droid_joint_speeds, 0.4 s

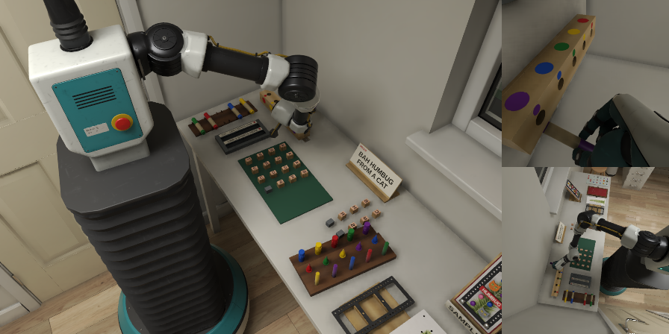R joints -59 63 80 -59 -41 91, 170 -674 857, 0 -84 -55, 100 0 0, 3, tips 15 34 124, 16 60 125, 6 44 69, -10 40 61, -21 38 55. Torso joints 440. Base. Camera -881 -93 1850, 65 -20 -74, -36 -93 -7

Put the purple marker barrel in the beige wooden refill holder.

[-0.04, -0.07, 0.44, 0.44, -0.41, -0.44, 1.00, 0.000, 0.000, 0.000, 0.000, 0.000, 0.000, 0.000, 0.000, 0.000, 0.000, 0.000, 0.000, 0.000, 0.000, 0.000, 0.000, 0.000, 0.000, 0.000]
